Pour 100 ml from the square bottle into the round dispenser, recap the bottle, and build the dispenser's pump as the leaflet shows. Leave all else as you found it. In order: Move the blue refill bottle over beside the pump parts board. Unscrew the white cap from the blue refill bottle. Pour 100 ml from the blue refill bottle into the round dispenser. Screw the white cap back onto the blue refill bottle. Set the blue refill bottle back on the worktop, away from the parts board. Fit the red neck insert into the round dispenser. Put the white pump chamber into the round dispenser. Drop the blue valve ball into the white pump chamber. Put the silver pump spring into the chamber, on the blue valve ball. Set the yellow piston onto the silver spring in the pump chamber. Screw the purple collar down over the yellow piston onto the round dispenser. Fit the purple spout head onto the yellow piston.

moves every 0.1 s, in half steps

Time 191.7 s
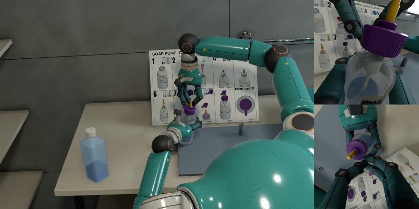C528 R518702626499600501420499560000t500495645i512505646m488504647e588654600 L519716626548508587588501452000t500509642i512502640m488494642e473737507

Rt500516491i500488494
Rt500509495i500494497m500492496
R500500500500510500500t500504498i500498499m500496498
R500500500500532500500t500500499i500501500m500499500
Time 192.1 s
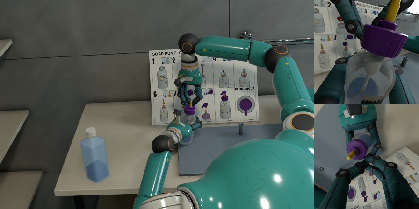C528 R518702626499600501422499563000t500497644i512504646m488503646e588654600 L519716626548508587588501452000t500509642i512502640m488494642e473737507

R500500500500558500500t500499500i500501500m500500499
R500500500498584500500e498492498
R500500500498602500500t500501499m500499499 Li500506497m500510496
R500500502500608502500i500499500
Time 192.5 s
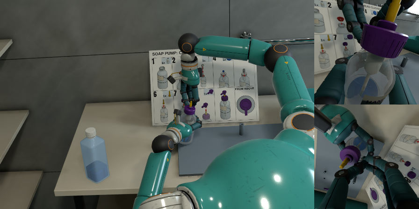C528 R518702626499600500461500592000t500496644i512505646m488504646e588652600 L519716626548508587588501452000t500509642i512502640m488494642e473736507

R498502500500608502500e500492498
R498502500500608500500
R498500500500610500500 Lt500488495i500507496m500506498
R498500500500610500500e498488496
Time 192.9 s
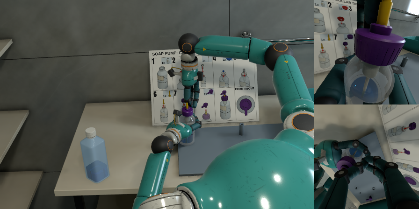C528 R518702626499600500540500592000t500496644i512505646m488504646e588651600 L518717626548508587587500452000t500508642i512501640m488497641e472737507

R500500500500608500500
R502500500500608500500
R502502500500610502500
R500500500500610502500e500488496
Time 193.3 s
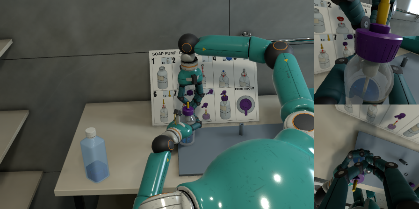C528 R518702626499600501597501523000t500496644i512505646m488504646e588649599 L519717626548508587588501452000t500508642i512501640m488497641e473736507

R500500500498608500500
R502500500498608500500
R502500500500608500500t500502500 Li500508496m500504499
R502500500500608500500m500498500e498488496
